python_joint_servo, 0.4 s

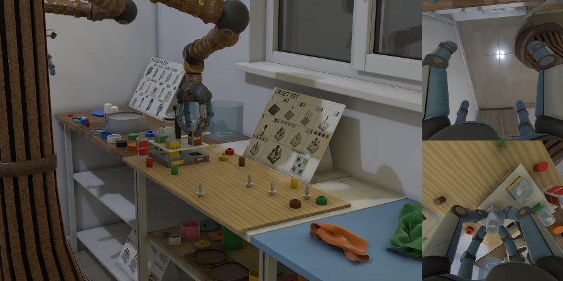R joints 26 72 -115 102 65 -71 -5, 549 -7 139, 0 0 -100, 0 100 0, 36, tips 0 -28 178, 28 0 177, 0 27 178, -28 0 177. L joints 21 68 100 131 -66 -97 -21, 111 655 309, 0 0 -100, 66 -75 0, 195, tips 0 110 179, 110 0 179, 0 -110 179, -110 0 179. Torso joints 558. Base. Camera -548 -2062 698, 48 84 -25, 87 -49 0
right.servo_j([0.446, 1.248, -2.015, 1.783, 1.131, -1.231, -0.081])
right.gripper.move(0.036)
right.move_thumb(0.000, -0.028, 0.178)
right.move_index(0.028, 0.000, 0.177)
right.move_middle(0.000, 0.027, 0.178)
right.move_ring(-0.028, 0.000, 0.177)
left.servo_j([0.360, 1.188, 1.753, 2.279, -1.158, -1.686, -0.361])
left.gripper.move(0.195)
left.move_thumb(0.000, 0.110, 0.179)
left.move_index(0.110, 0.000, 0.179)
left.move_middle(0.000, -0.110, 0.179)
left.move_ring(-0.110, 0.000, 0.179)
torso.move(0.558)
base.move(0.000, 0.000, 0.000)

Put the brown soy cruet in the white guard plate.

right.servo_j([0.444, 1.235, -2.023, 1.767, 1.121, -1.222, -0.086])
right.gripper.move(0.021)
right.move_thumb(0.000, -0.015, 0.171)
right.move_index(0.008, 0.000, 0.168)
right.move_middle(0.001, 0.006, 0.167)
right.move_ring(-0.008, 0.000, 0.167)
